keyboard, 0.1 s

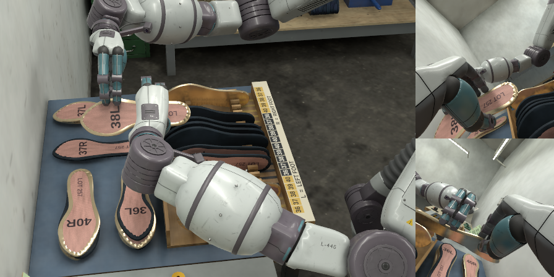R -203 796 1052, 4 71 -71, 5 -71 -71, 3, tips 21 45 153, 30 67 155, 6 68 154. L -110 821 1033, -9 69 72, 6 73 -68, 53, tips 21 -18 153, 30 -90 155, 6 -92 154. Base. Camera 993, 0 66 75, 100 -1 0

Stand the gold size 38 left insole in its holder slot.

R> x3 L> d1 r6 s7 index 0 -1 1 middle 0 -1 0
